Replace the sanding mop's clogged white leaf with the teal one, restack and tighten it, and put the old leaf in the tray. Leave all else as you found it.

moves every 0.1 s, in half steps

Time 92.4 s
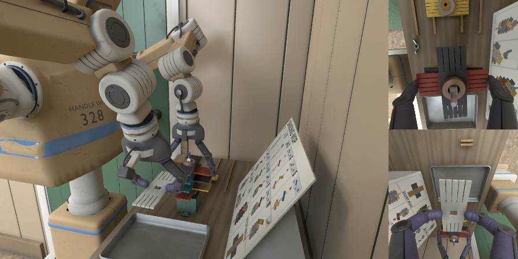C517 R479570365510594533405500530037t500473630i500527630e431490306 L493586421501600505596500473125t500573646i500430647e492492467

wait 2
Lt500490503i500516504
Lt500491503i500514504
Lt500492503i500513504
Li500512503
Lt500490503i500514503
Lt500491503i500512503
Lt500497501i500504501
Lt500501500i500499500
Lt500503499i500497500
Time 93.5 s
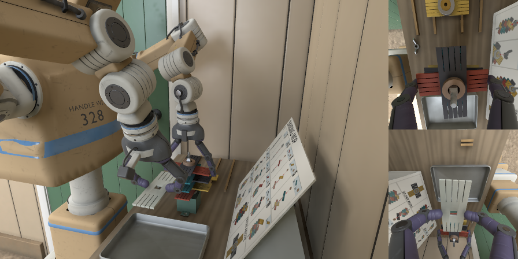C517 R479570365510594533405500530037t500473630i500527630e431490306 L493586421501600505596500473126t500575646i500429646e492492467

Lt500505498i500495500
Lt500511494i500489495
Lt500507496
Lt500503498i500495497
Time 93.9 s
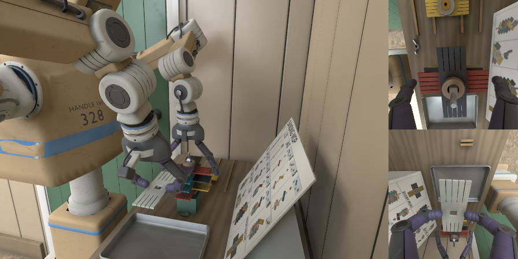C517 R479570365510594533405500530037t500473630i500527630e431490306 L493586421501600505596500473126t500583641i500419642e492492467

hold
Lt500499500
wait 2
L499494503
L499480506
L500464512
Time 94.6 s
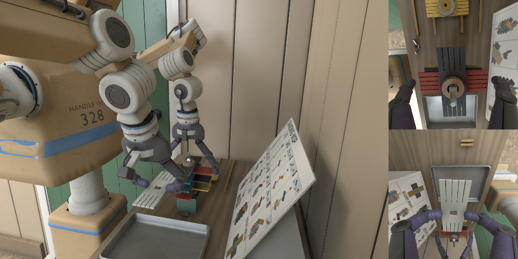C517 R479570365510594533405500530037t500473630i500527630e431490306 L493585421501600505596500473126t500582641i500418642e492491467

L505462530
L511472550
L517480575502500499500e513478561
L520488591e513480572
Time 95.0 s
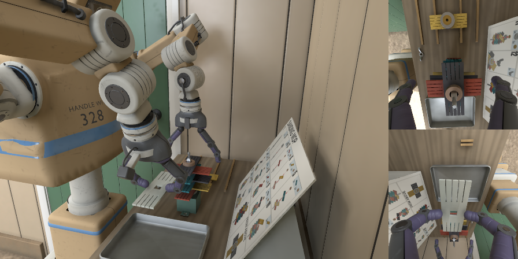C517 R479570365510594533405500530037t500473630i500527630e431490306 L496579430502600505596500473126t500582641i500418642e494486477

L524498601504500500500
L522510605507500500500
L519524601
L514540597504500500500
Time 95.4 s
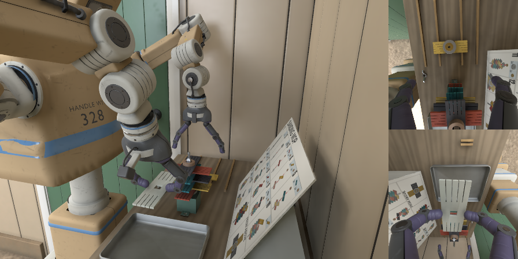C517 R479570365510594533405500530037t500473630i500527630e431490306 L501581451502600508596500473126t500582641i500418642e497486493

L512558587
L509572575503500498500
L506584551
L502586529502500499500e522558498
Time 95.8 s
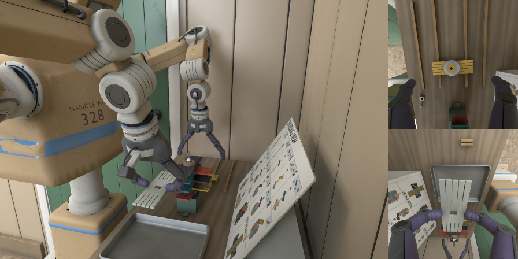C517 R479570365510594533405500530037t500473630i500527630e431490306 L503595465503599510596500473126t500582641i500418642e501495503

L500570512
L499546503
L497522499
hold
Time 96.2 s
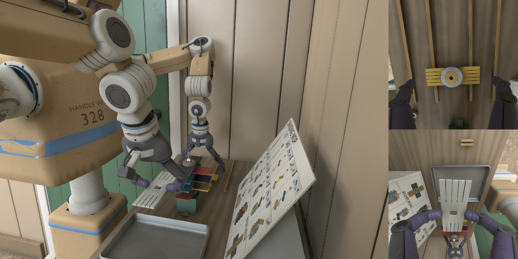C517 R479570365510594533405500530037t500473630i500527630e431490306 L503607467503599510596500473126t500582641i500418642e504503501

hold
hold
hold
hold
L497514502
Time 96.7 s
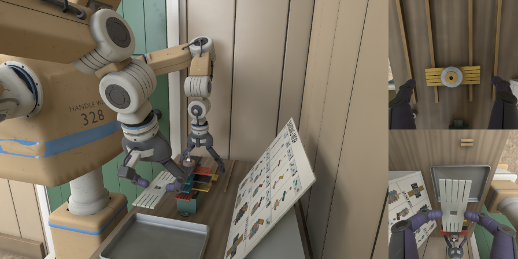C517 R479570365510594533405500530037t500473630i500527630e431490306 L503607467503599510596500473126t500582641i500418642e504503501

L497532502
L497538502500498500500
L498530501e509542506
L498516501
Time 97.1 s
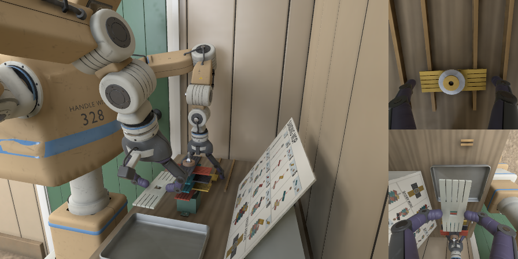C517 R479570365510594533405500530037t500473630i500527630e431490306 L503613467503599510597500474126t500582641i500418642e505509501

hold
hold
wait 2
Lt500495504i500506504
Lt500489505i500512505
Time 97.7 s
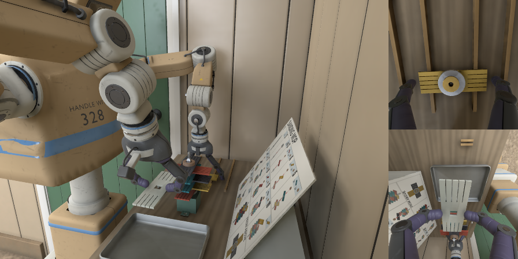C517 R479570365510594533405500530037t500473630i500527630e431490306 L503614467503599510597500474126t500581642i500419643e506511501

Lt500495502i500503501
Lt500495502i500510504
Lt500501500i500504501
Lt500499501
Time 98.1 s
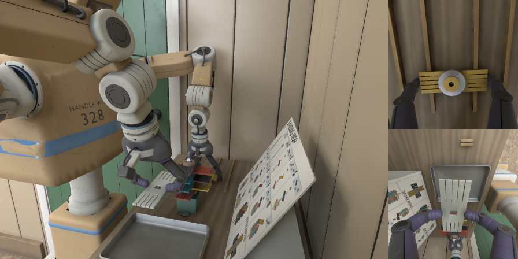C517 R479570365510594533405500530037t500473630i500527630e431490306 L503614467503599510597500474126t500575646i500429647e506511501

Li500504501
Lt500492503i500513504
Lt500485504i500523505
Lt500484504i500525505
Lt500482505i500527504
hold
Lt500483505
Lt500484505i500525504
hold
L498496501
L498482501
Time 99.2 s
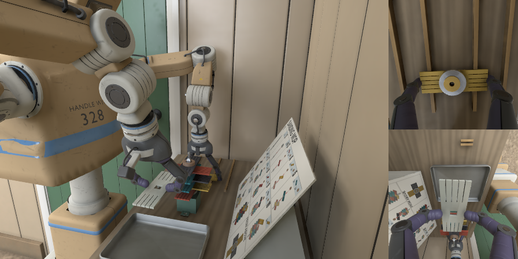C517 R479570365510594533405500530037t500473630i500527630e431490306 L503614467503599510597500474125t500573647i500431647e506511501

L498466501t500482505
L497452499
L497446495
L495432489
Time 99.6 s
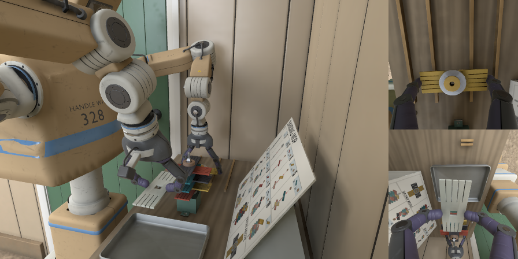C517 R479570365510594533405500530037t500473630i500527630e431490306 L503606466503599510597499474125t500573647i500431647e504505503

L495422484
L493408481
L492398477e474434493
L491396470e467428485
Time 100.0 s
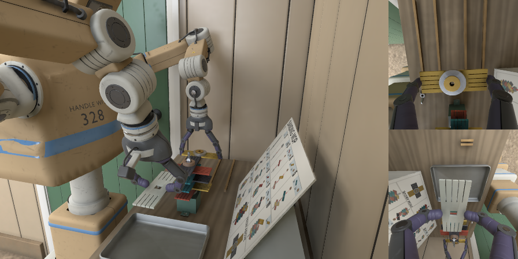C517 R479570365510594533405500530037t500473630i500527630e431490306 L502588462503599510597499474125t500573647i500431647e500493503

L490400461e458422472
L486416445e461434454
L483430425
L479454411
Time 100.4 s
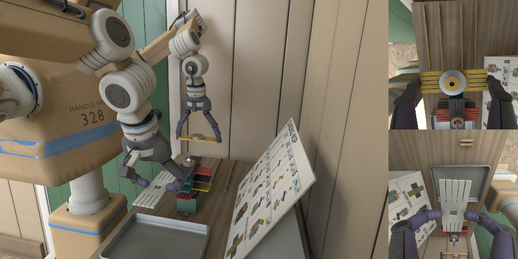C517 R479570365510594533405500530037t500473630i500527630e431490306 L500570451503599510597499474125t500573647i500431647e493479494

L477474403
L476488402
L478496410
L483498428
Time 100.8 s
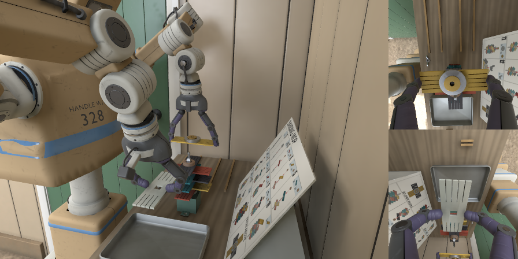C517 R479570365510594533405500530037t500473630i500527630e431490306 L495567431503599511597500474125t500573647i500431647e488479476

L486500448i500526504
L489504464
L492508472
L495506484
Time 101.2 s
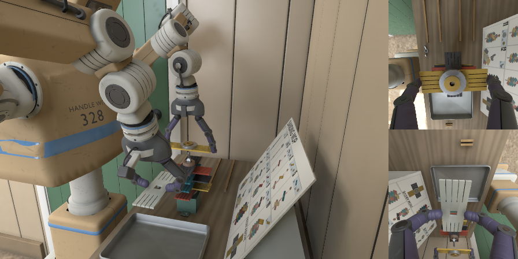C517 R479570365510594533405500530037t500473630i500527630e431490306 L493568422503599511597500474125t500573647i500431647e485481467

hold
hold
hold
hold
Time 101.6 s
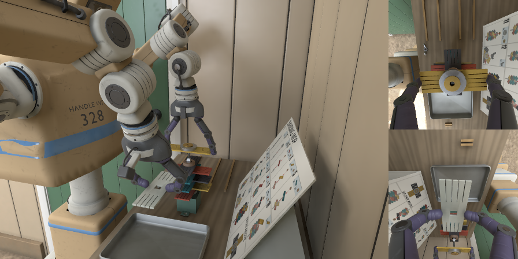C517 R479570365510594533405500530037t500473630i500527630e431490306 L493569421503599510597500474125t500573647i500431647e485482466

hold
L499506503
L499518503
L499528503
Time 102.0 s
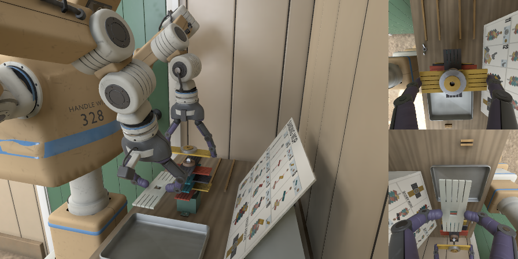C517 R479570365510594533405500530037t500473630i500527630e431490306 L493572421503599510597500474125t500573647i500431647e486483466

L498530501
L497528502
L498524504
L498514504
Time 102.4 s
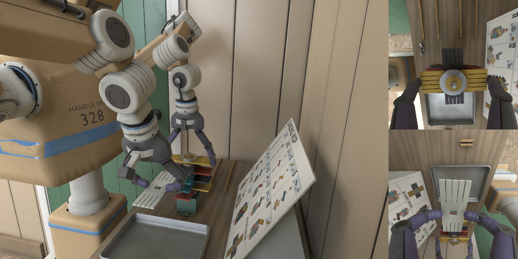C517 R479570365510594533405500530037t500473630i500527630e431490306 L493578421503599510597500474125t500573647i500431647e488487465

hold
hold
hold
Lt500492503i500513503
Lt500499500i500500501
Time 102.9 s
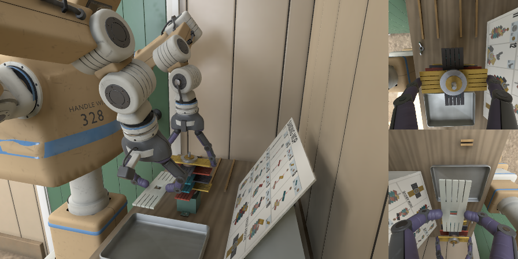C517 R479570365510594533405500530037t500473630i500527630e431490306 L493578421503599510597500474126t500574647i500431647e488487465

Lt500502499i500498500
Lt500503498i500498500
Lt500503499i500499500
Lt500501500
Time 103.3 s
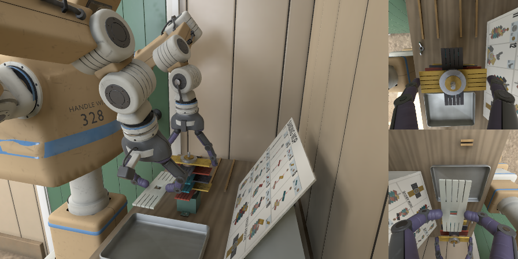C517 R479570365510594533405500530037t500473630i500527630e431490306 L493578421503599510597500474126t500577645i500427647e488487465

Lt500499501
hold
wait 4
L497488507
L496468509e489476509
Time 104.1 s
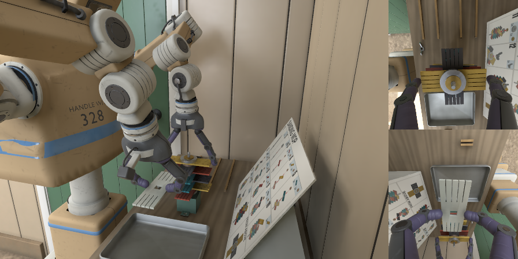C517 R479570365510594533405500530037t500473630i500527630e431490306 L493577421503599510597500474126t500575646i500427647e488487465

L490458525498500501500i500498499
L481466545t500501499
L473478569497502502500i500498499
L465484591497502502500
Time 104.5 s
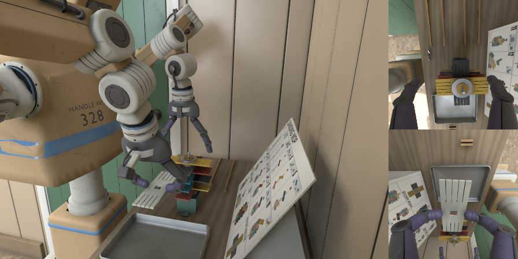C517 R479570365510594533405500530037t500473630i500527630e431490306 L490571429503600509597500474126t500576645i500425646e489481475

L457490601495502503500i500499500
L453504594493502504500
L448526575493502504500
L444554550495502503500
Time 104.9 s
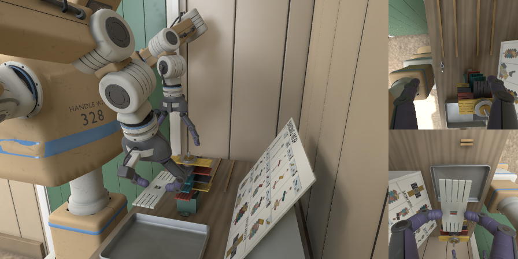C517 R479570365510594533405500530037t500473630i500527630e431490306 L480574448501600503596500472126t500576645i500424646e494481493

L445578525495500503500e525544484
L446594508495500503500
L456602497
L470602493
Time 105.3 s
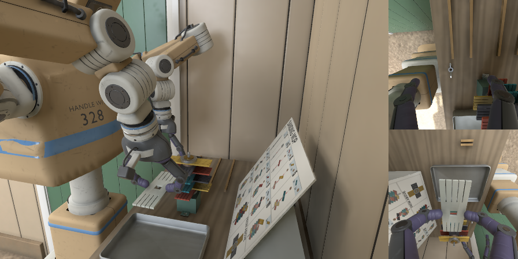C517 R479570365510594533405500530037t500473630i500527630e431490306 L470593449500600501596501472126t500576645i500424646e499492485

L481592496
L489568498
L494540499
hold
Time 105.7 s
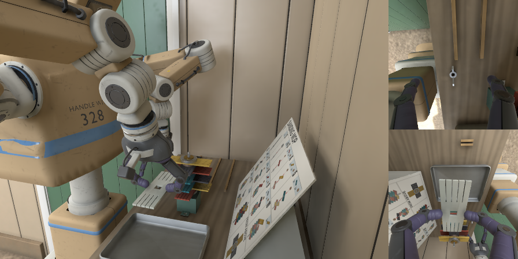C517 R479570365510594533405500530037t500473630i500527630e431490306 L469606448499600501596501472126t500576645i500424646e502506478

L499502503
hold
hold
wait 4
L498502501t500487501i500514501
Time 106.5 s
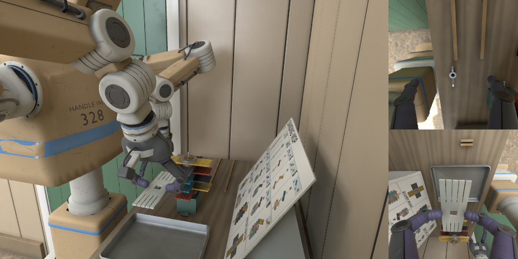C517 R479570365510594533405500530037t500473630i500527630e431490306 L469606448500600500596500472126t500576645i500425646e502507478

L498508501t500486501
L497510502t500488500i500512500
L497512502t500493499i500510499
L498512501t500494500i500510500
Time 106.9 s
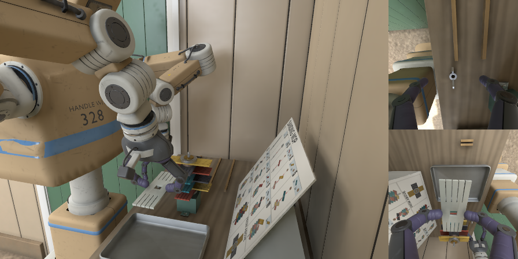C517 R479570365510594533405500530037t500473630i500527630e431490306 L468609448500600500596501472100t500559646i500443647e502509477

L498512501t500495500i500511500
L497514502t500494500i500512500
L497514502t500493500i500511500
L498512501t500492500i500511500
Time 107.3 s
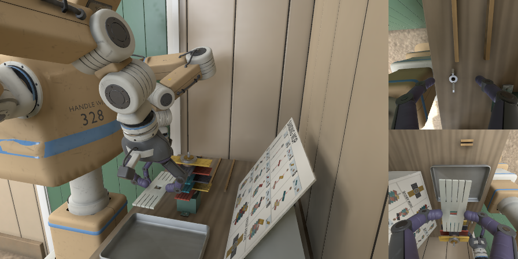C517 R479570365510594533405500530037t500473630i500527630e431490306 L468612448500600500596501472078t500551646i500457647e502512476

L498510501t500492500i500512500
L498510501t500492500i500512500
L497506502t500492500i500512500
L498502504t500492500i500512500
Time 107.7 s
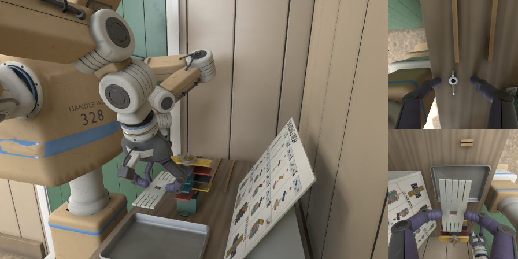C517 R479570365510594533405500530037t500473630i500527630e431490306 L468614448500600500596501472054t500541646i500470647e502514476

Lt500489500i500513500
L499500503t500488500i500513500
Lt500488500i500512500
Lt500488500i500506500
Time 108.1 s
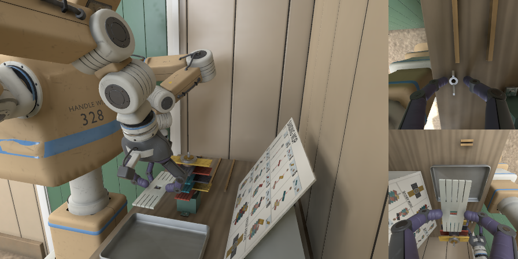C517 R479570365510594533405500530037t500473630i500527630e431490306 L468614448499600500596501472026t500526646i500483647e502514476

Lt500488500i500505500
Lt500494500i500502499
Lt500498499i500510498
Lt500495497i500516494
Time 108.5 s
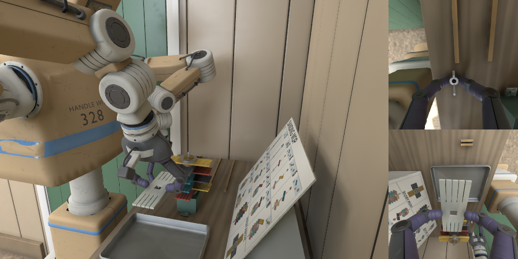C517 R479570365510594533405500530037t500473630i500527630e431490306 L468614448500600500596501472015t500519646i500487646e502514476

Lt500491496i500519493
Li500515494
Lt500492497i500511496
Lt500495499i500506498
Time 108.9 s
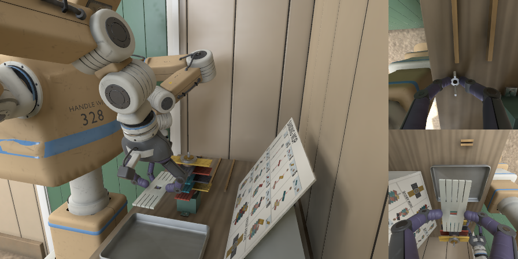C517 R479570365510594533405500530037t500473630i500527630e431490306 L468614448500600500596500472013t500519645i500489646e502515476

Lt500496499i500505498
L497494502
L498478501
L498454501e495456508
